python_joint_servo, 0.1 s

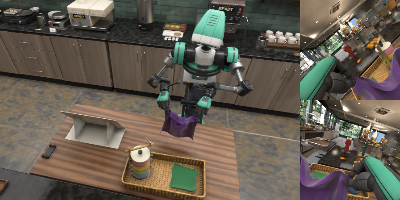R joints 40 34 -14 110 29 -68 42, 619 -213 1122, 47 33 -82, 88 -21 43, 0, tips 14 41 126, 16 54 126, 7 45 63, -10 43 56, -22 42 51. L joints 80 18 -60 84 33 -62 41, 660 -34 1153, 43 -16 -89, -84 31 -46, 0, tips 14 -41 125, 16 -54 126, 6 -45 63, -10 -43 56, -22 -42 51. Torso joints 292. Base. Camera 1593 -157 2103, -73 -13 -67, -19 98 1
right.servo_j([0.700, 0.598, -0.245, 1.919, 0.512, -1.180, 0.739])
right.gripper.move(0.000)
right.move_thumb(0.014, 0.041, 0.126)
right.move_index(0.016, 0.054, 0.126)
right.move_middle(0.007, 0.045, 0.063)
right.move_ring(-0.010, 0.043, 0.056)
right.move_little(-0.022, 0.042, 0.051)
left.servo_j([1.399, 0.322, -1.042, 1.474, 0.577, -1.078, 0.709])
left.gripper.move(0.000)
left.move_thumb(0.014, -0.041, 0.125)
left.move_index(0.016, -0.054, 0.126)
left.move_middle(0.006, -0.045, 0.063)
left.move_ring(-0.010, -0.043, 0.056)
left.move_little(-0.022, -0.042, 0.051)
torso.move(0.292)
base.move(0.000, 0.000, 0.000)

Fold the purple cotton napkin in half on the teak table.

right.servo_j([0.835, 0.578, -0.346, 1.812, 0.539, -1.184, 0.600])
right.move_thumb(0.017, 0.067, 0.116)
right.move_index(0.021, 0.029, 0.115)
right.move_ring(-0.010, 0.044, 0.056)
right.move_little(-0.021, 0.042, 0.051)
left.servo_j([1.382, 0.379, -1.022, 1.485, 0.586, -1.092, 0.700])
left.move_thumb(0.018, -0.063, 0.115)
left.move_index(0.021, -0.030, 0.116)
left.move_middle(0.006, -0.045, 0.062)
left.move_little(-0.021, -0.042, 0.051)
